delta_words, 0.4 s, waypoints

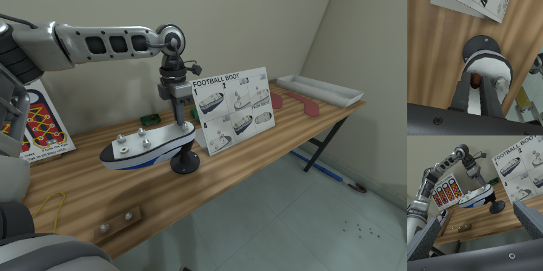R 280 88 73, -75 16 64, 65 36 67, 110. L -79 238 390, 0 100 0, 55 0 -84, 16. Base. Camera 428, 0 62 78, 100 0 0

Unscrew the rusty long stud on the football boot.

R away 1 L down 1 away 1 ccw 50 close 16 B500500500
